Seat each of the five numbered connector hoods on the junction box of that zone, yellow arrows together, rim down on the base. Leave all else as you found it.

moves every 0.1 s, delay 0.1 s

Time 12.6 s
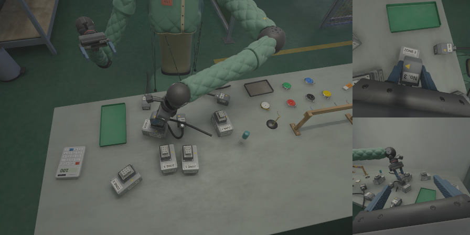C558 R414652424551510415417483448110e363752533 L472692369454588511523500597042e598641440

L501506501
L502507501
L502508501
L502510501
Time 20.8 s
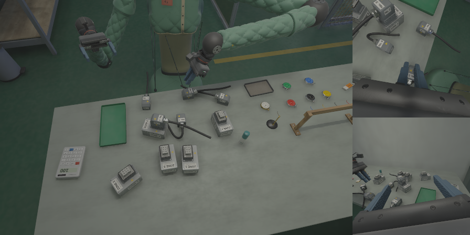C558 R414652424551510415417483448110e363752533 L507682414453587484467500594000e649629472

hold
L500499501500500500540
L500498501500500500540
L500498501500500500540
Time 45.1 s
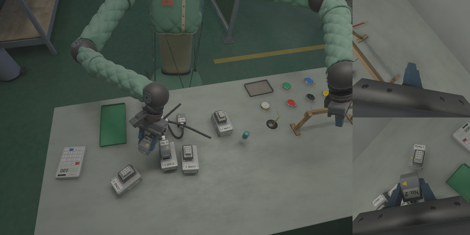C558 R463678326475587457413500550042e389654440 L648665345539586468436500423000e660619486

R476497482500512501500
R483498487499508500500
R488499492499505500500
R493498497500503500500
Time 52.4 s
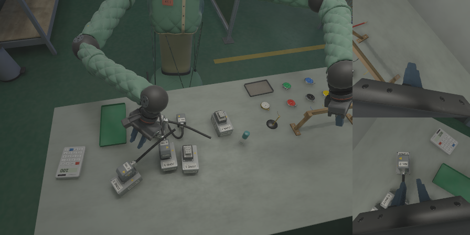C558 R461674334462588471419483556027e392647438 L648665345539586468436500423000e659619486

R534498550509486502500e498463500 Le493503490
R534497549509486501513e501463501
R534498549508486500500e505466500
R534499547508486499514e508475499
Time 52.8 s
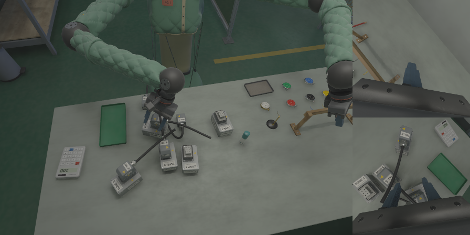C558 R475674354465590473410475536054e389630440 L648664345539586468436500423000e660619487

R535501547507486498500
R537503547507485497500
R536509544505484495500
R534516541503484492500
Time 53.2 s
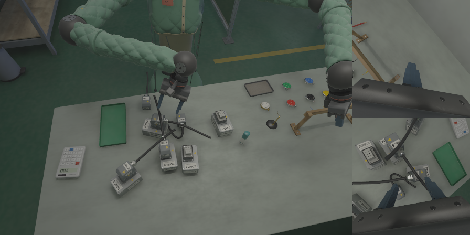C558 R491675373474593474404477513068e389628440 L648665345539586468436500423000e659619486

R527527531500485490500
R521535522499486488500
R513536511497490488500
R507532505497493489500
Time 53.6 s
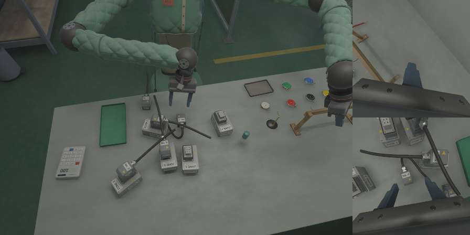C558 R500688383493595469401491495068e383639441 L648664345539586468436500423000e659619486

R503524502497495492500
R501516501498497494500
R500507501499498497500
R500501501499499499500
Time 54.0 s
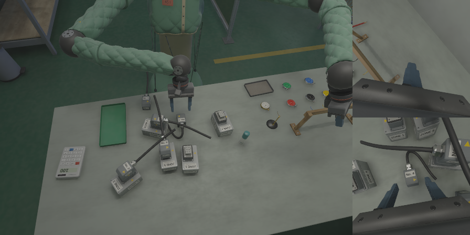C558 R501696383503594466401500490068e379646443 L648664345539586468436500423000e659619486

hold
L499498501
hold
hold
R499506497
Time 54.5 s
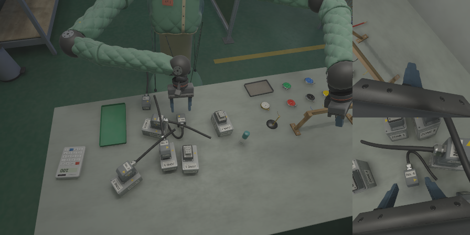C558 R501696383503594466401500490068e379646443 L648665345539586468436500423000e659619486

R500515493
R501525491e509513497
R501529493
R500528496
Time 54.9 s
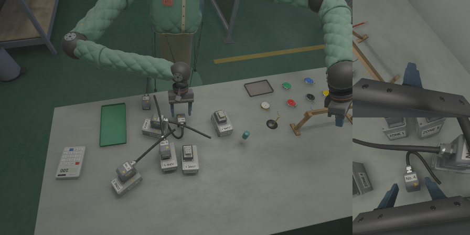C558 R501706379503594466401500490068e381650443 L648665345539586468436500423000e659619486

R499523500
R499515501
R498510501500500500460
R499505501500500500460
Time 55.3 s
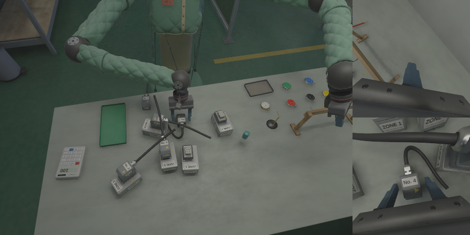C558 R501714379503594466401500490066e381654443 L648664345539586468436500423000e659619486

R499502501500500500460
R499499501500500500460
R499499501500500500490
R499499501500500499490
R499499501500500499490
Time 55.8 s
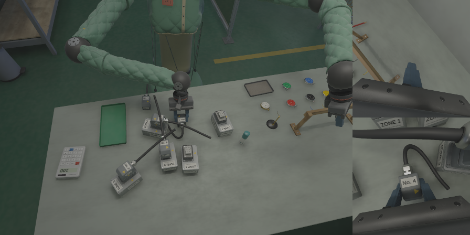C558 R501715379503594466401499490042e381655443 L648665345539586468436500423000e659619486

hold
hold
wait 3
R499493501
R501487502
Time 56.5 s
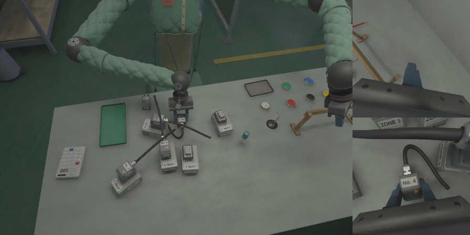C558 R501715379503594466401500490042e381655443 L648665345539586468436500423000e659619486

R509482508500496500500
R518482516500492500500
R527485522499488500500
R530488524499484500500
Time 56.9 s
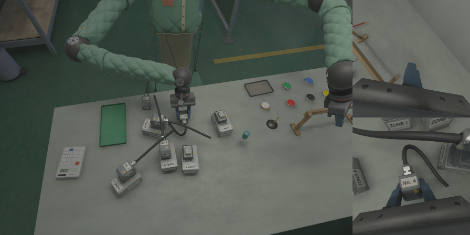C558 R506709383506594467402500482042e384652442 L648664345539586468436500423000e660619486

R521483518500482500500
R509475509500481500500
R502470503500481499500e498487500
R500469502500481499500
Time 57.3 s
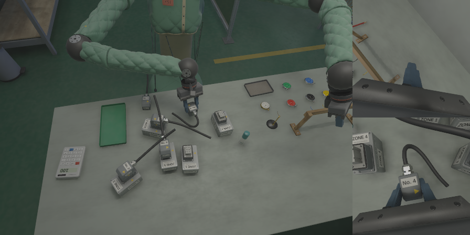C558 R514701389514594469410499457042e384648441 L648665345539586468436500423000e659619486

R500468502500480500500
R501469502500480500500
R501470501500481500500
R500473501500481500500
